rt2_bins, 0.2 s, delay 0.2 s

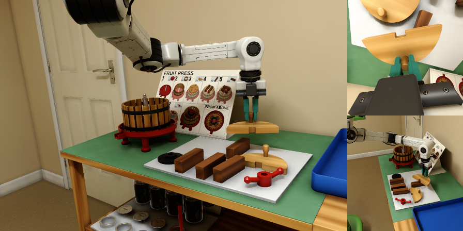R 838 -102 135, 1 0 -100, -46 89 -1, 17. Base. Camera -77 -497 391, 76 61 -24, 61 -79 -7

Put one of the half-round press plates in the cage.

0 122 148 135 128 128 158 254 128 128 128
